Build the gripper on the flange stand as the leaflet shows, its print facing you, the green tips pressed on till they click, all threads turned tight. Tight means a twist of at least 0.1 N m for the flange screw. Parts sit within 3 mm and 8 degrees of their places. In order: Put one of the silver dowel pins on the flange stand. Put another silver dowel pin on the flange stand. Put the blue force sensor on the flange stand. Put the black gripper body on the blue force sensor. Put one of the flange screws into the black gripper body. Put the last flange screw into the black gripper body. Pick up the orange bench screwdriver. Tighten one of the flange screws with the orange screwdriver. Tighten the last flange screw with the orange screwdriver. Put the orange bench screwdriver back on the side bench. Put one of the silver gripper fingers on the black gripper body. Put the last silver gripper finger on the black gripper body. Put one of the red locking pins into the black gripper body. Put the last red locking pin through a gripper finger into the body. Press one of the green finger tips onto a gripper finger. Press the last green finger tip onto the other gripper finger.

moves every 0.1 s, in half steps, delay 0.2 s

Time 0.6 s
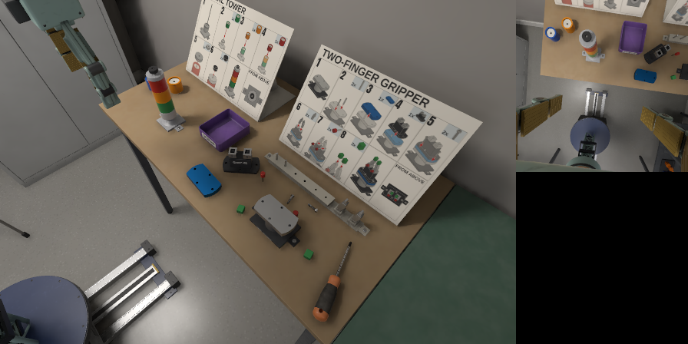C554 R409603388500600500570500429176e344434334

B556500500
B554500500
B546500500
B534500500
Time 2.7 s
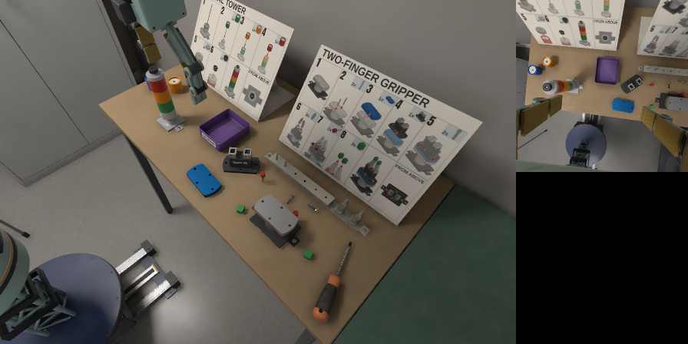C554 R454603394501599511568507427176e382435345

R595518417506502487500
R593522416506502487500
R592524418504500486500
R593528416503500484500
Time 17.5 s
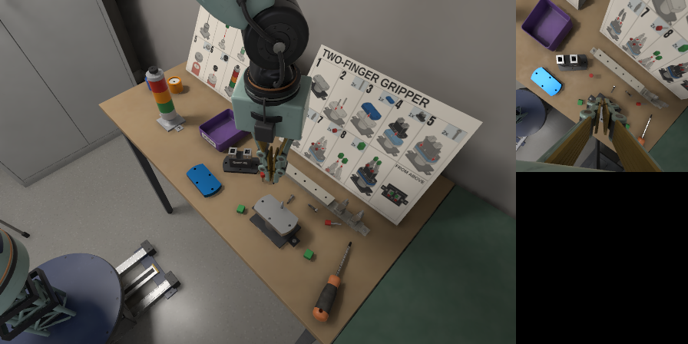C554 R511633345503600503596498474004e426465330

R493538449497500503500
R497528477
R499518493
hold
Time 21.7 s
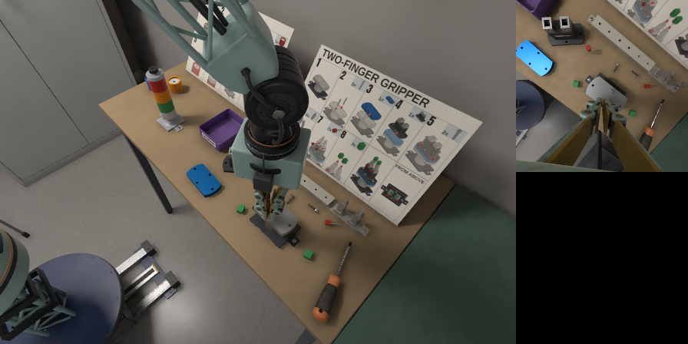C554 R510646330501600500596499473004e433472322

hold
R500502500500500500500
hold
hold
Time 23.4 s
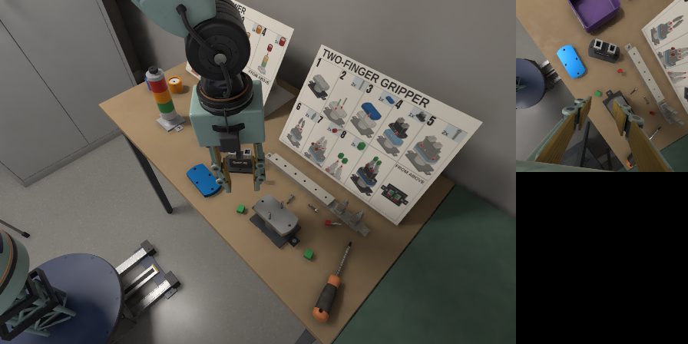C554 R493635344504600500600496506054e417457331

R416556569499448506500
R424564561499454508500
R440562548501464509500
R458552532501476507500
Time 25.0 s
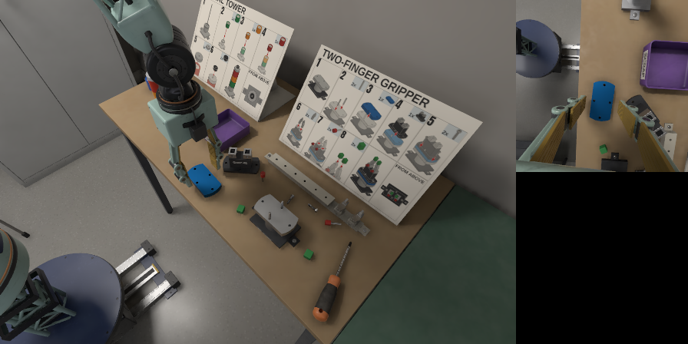C554 R463657368500600500576500564080e419464351

R500520500
R500514500
hold
hold
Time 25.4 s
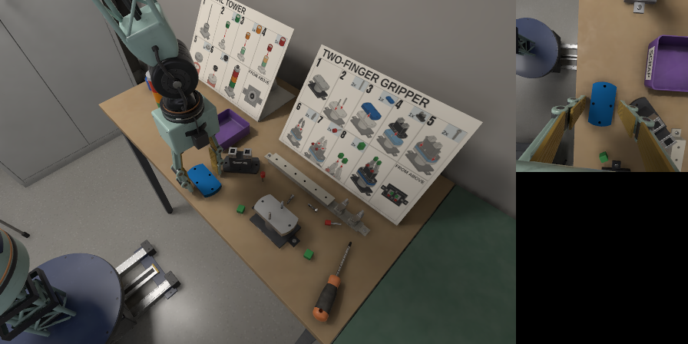C554 R463663368500600500576500565080e423469352

hold
R500500500500500500460
R500500500500500500460
R500500500500500500460
R500500500500500500460
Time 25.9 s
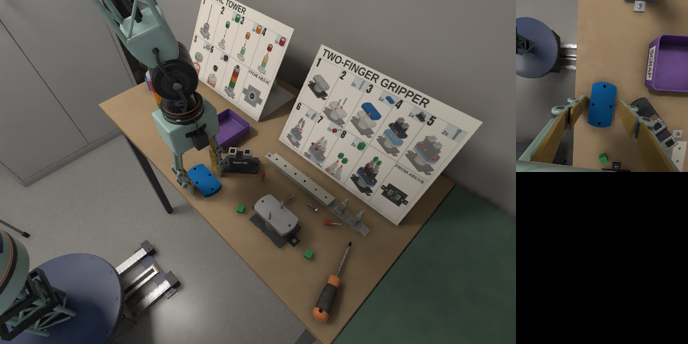C554 R463664368500600500576500565080e423469352

R500500500500500500460
R500500500500500500490
R500500500500500500490
R500500500500500500490
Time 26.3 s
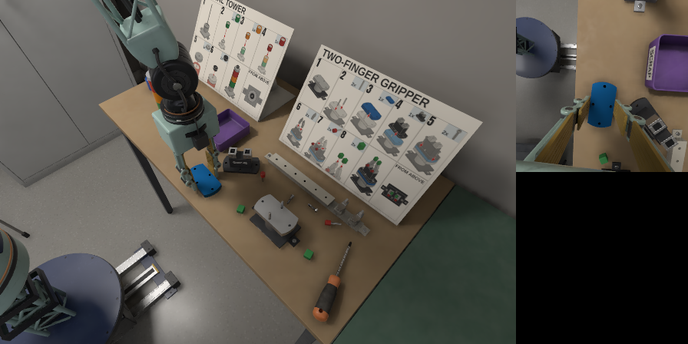C554 R463664368500600500576500564057e423469352

hold
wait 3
R500494500
R501484498
R509468493
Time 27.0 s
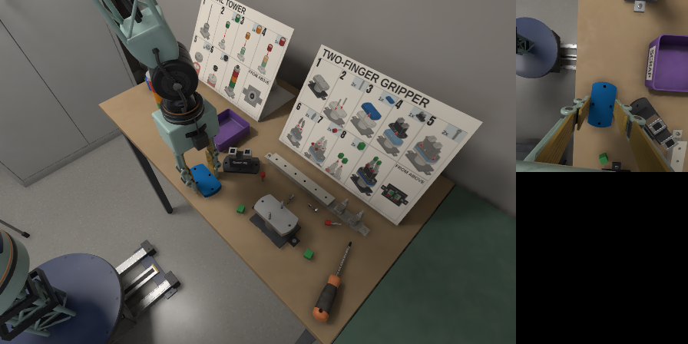C554 R463664368500600500576500564057e423469352

R521454487
R542444472
R564438458500498500500
R585438443501498498500
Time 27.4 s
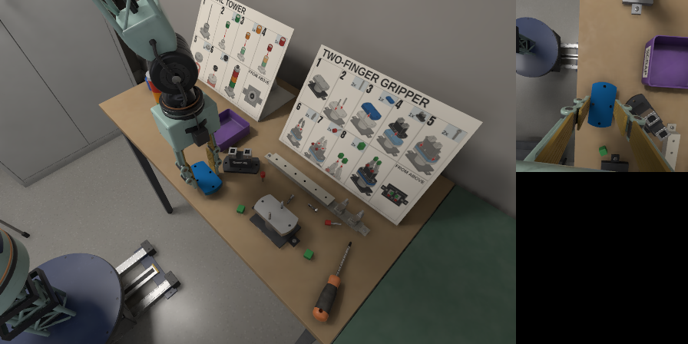C554 R465658366500600500576500565057e420465350

R595444436501498498500
R598450433499498497500
R600458434499496497500
R597466435497496497500
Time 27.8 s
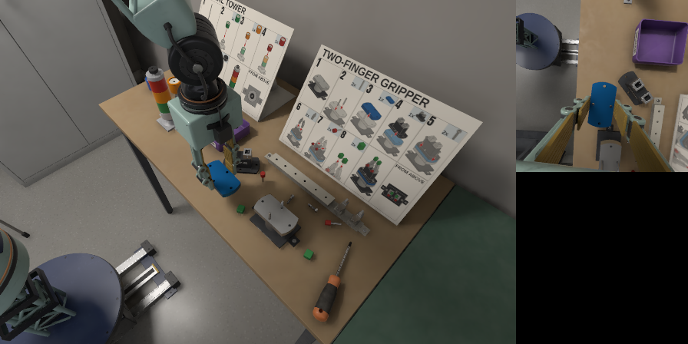C554 R478647358500600501576499566057e420461339

R597474435497494497500
R588484442
R576496450498496499500
R554506465
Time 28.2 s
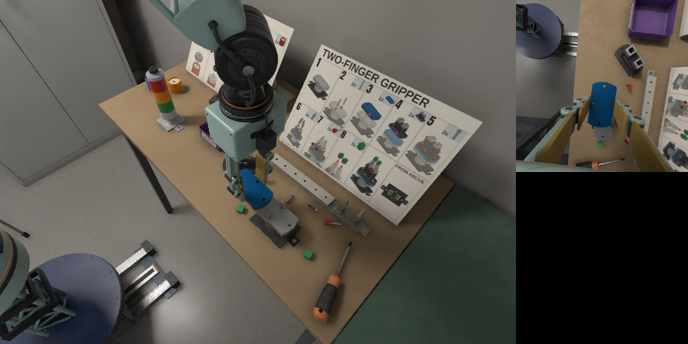C554 R498639344499600501574500568057e425464328

R533512479497498497500
R513512490498498495500
R503508497
hold
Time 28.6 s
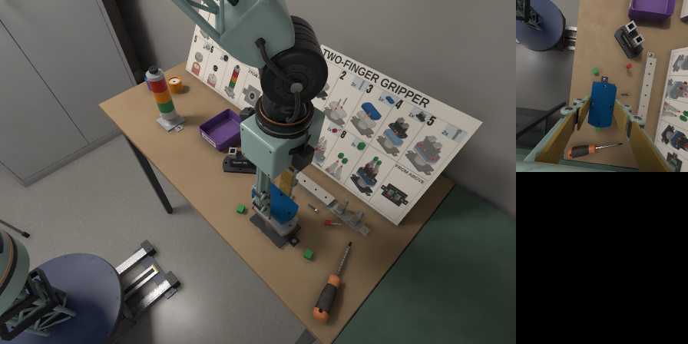C554 R513639335498600501572501570057e432470324

hold
hold
hold
R499502502
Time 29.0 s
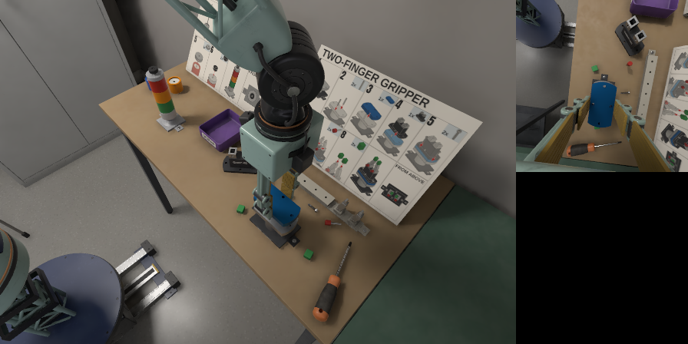C554 R513640334500600500571500570057e432470324

R497506501
R498508499
R500510500
R500510500
R500510500
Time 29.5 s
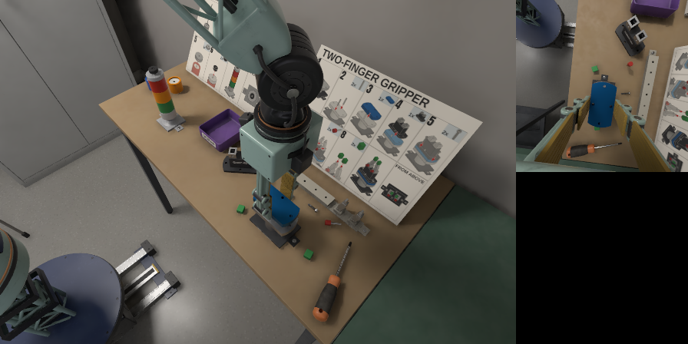C554 R513641334500600500571500570057e432471324

R500510500
R500510500
R500510500
R500508500
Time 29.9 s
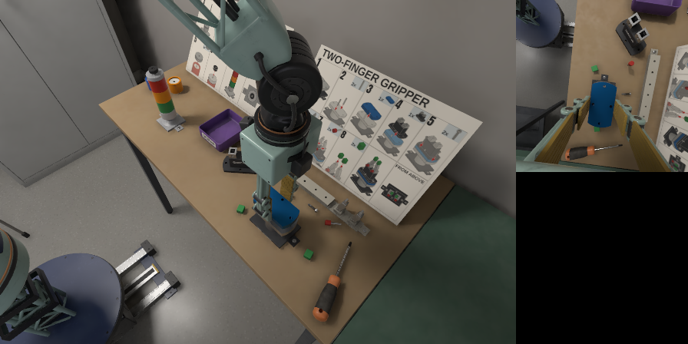C554 R513643334500600500571500570057e433472324

R500510500
R500510500
R500510500
R500510500
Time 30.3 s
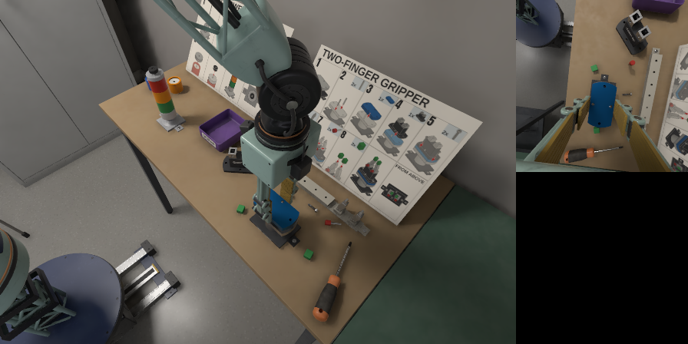C554 R513645334500600500571500570057e434474324

R500512500
R500510500
R500508500
hold
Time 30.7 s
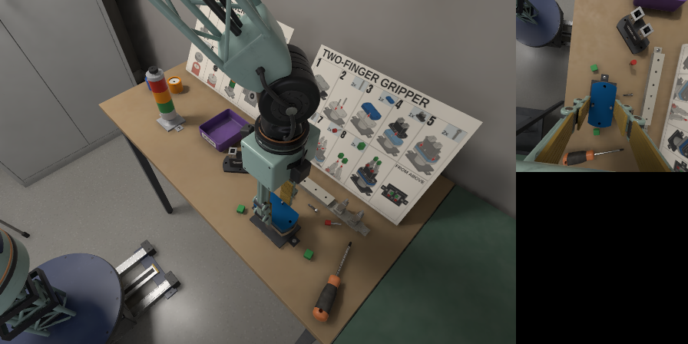C554 R513648334500600500571500570057e436475324

hold
hold
R500500500
hold
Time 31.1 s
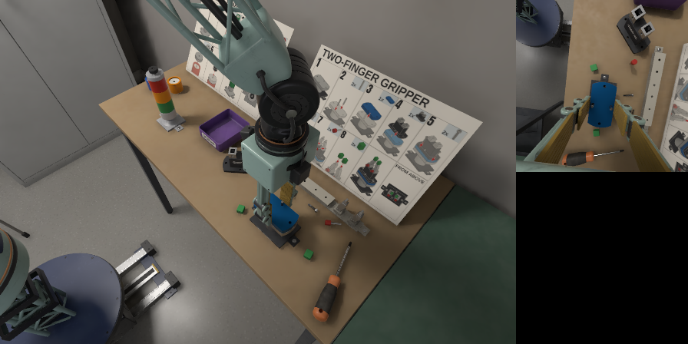C554 R513649334500600500571500570057e436476324

hold
hold
R500500500500500500512
hold
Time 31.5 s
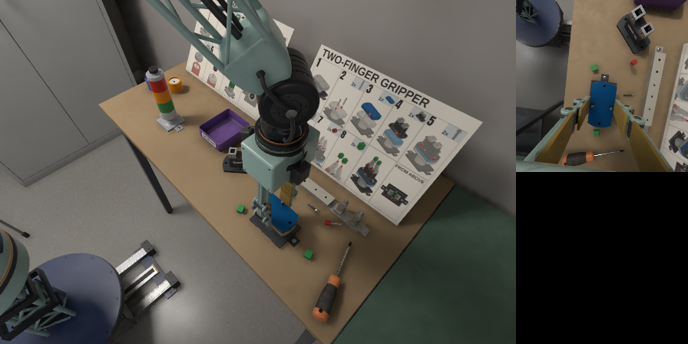C554 R513649334500600500571500570057e436476324

hold
hold
hold
R500492500
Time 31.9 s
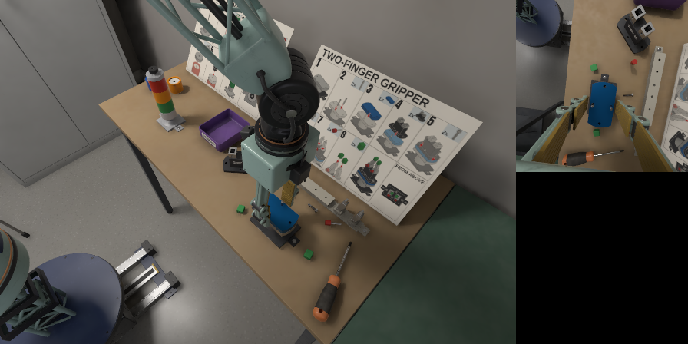C554 R513649334500600500571500570069e436476324

R500480500
R494466508500506500500
R489456521500512500518
R477462549499524502500
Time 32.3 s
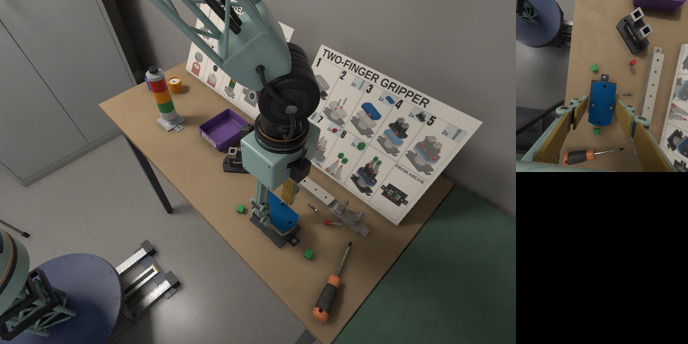C554 R513647334500600500571500570069e435475324

R464474574499536502500
R452492597499548502500
R445498609499554502500
R444502615499558502500
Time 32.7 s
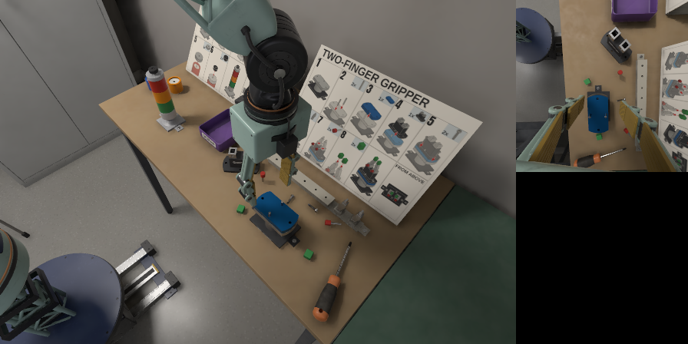C554 R508640346500600500584500554087e429469329

R444506615501558503500
R448504606502552501500
R451506594502546501500
R464510569502534501500
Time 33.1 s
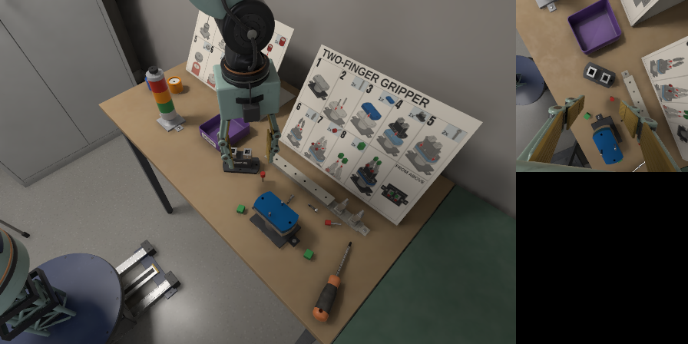C554 R496640369500600499599500515087e423466344

R478514545504522502500
R491512522504512502500
R497510507
R500506500
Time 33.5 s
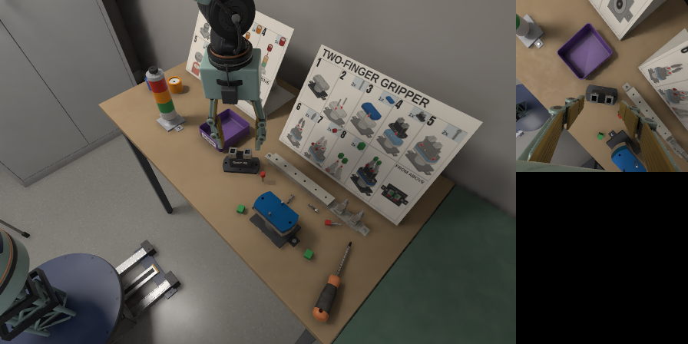C554 R489642382500600499600500492087e420466354

hold
hold
hold
R500504500
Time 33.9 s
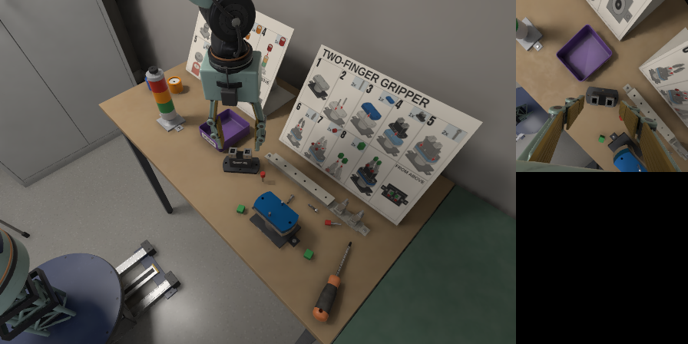C554 R489643383500600500600500492087e420467354

R500510500
R500522500
R500530500
R500536500
R500536500
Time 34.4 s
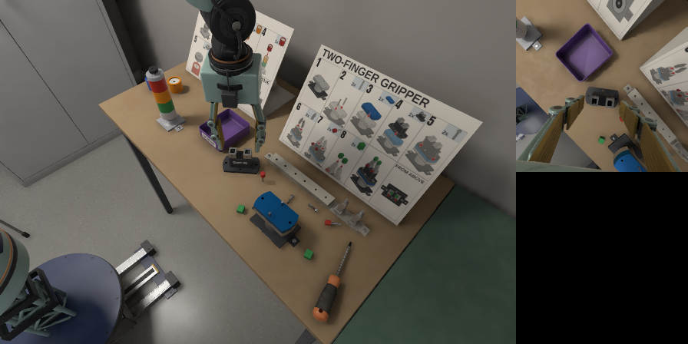C554 R489645383500600500600500492087e422468355

R498534499
R500530500
R500518500
R500510500
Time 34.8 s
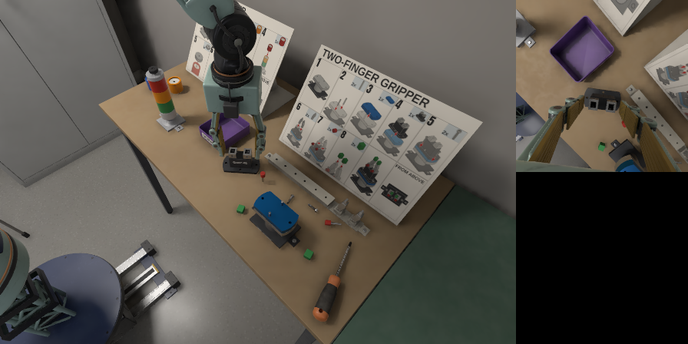C554 R489653382499600500600501492087e425473356

hold
R500502500
hold
R500500500500500500460
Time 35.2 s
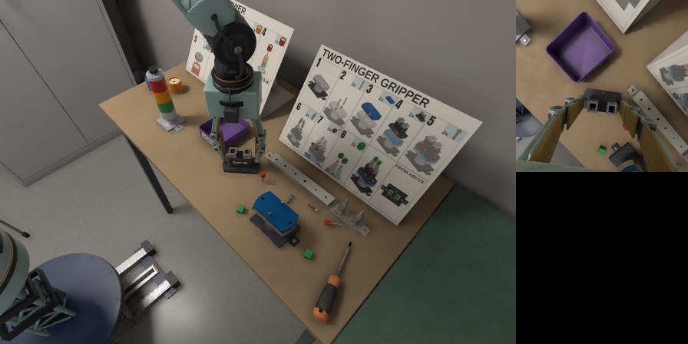C554 R489656382500600500600500492087e426474357

R500500500500500500460
R500500500500500500460
R500502500500500500460
R500500500500500500460
R500500500500500500490
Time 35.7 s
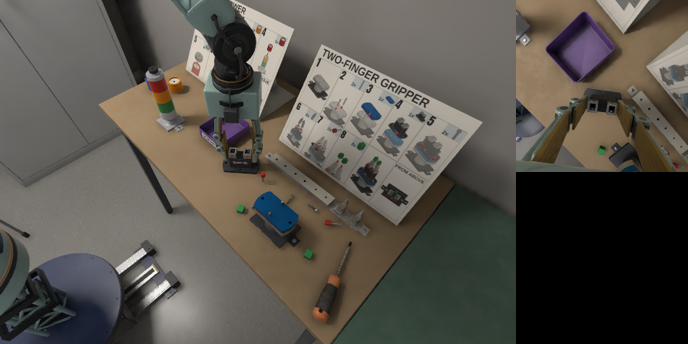C554 R489656382500600500600500492064e426475357

R500500500500500500490
R500500500500500500490
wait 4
R500494500
R503484499
R516464498501502498500
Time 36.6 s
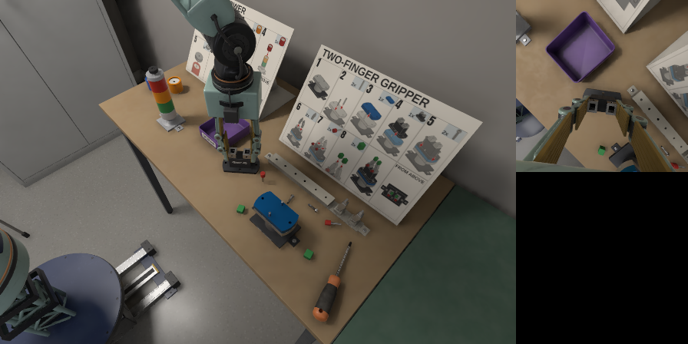C554 R489656382500600500600500492063e426474357

R535444495502506494500
R564424488503514493500
R591414480505522489500
R603414468507526490500
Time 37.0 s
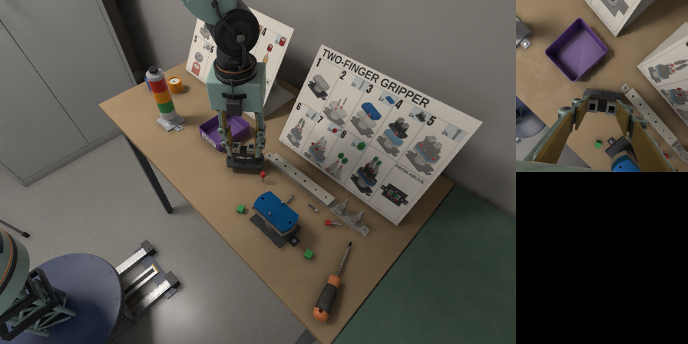C554 R494648382502600501599498489063e424471355

R601422458507528488500
R585436445505530489500
R567448435504532491500
R543462425502532496500
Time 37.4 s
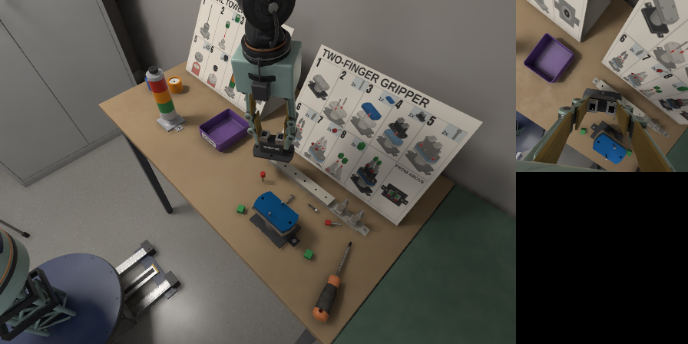C554 R512633376507600504596494472063e424467346

R524472414500532500500
R502488403498532506500
R486502396498534510500
R471514396497532512500
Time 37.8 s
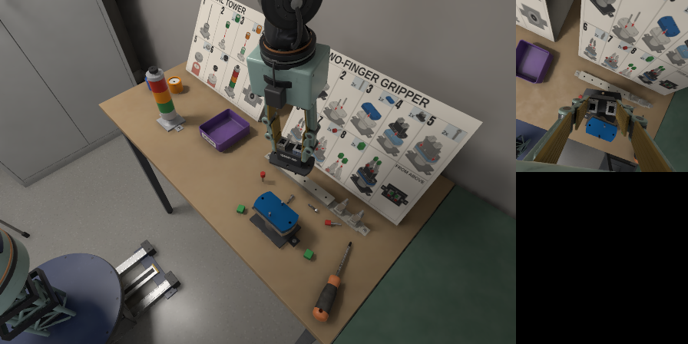C554 R522624361510599504587493451063e425465337

R460524405497528512500
R463526430495520511500
R474524454496512509500
R487518479
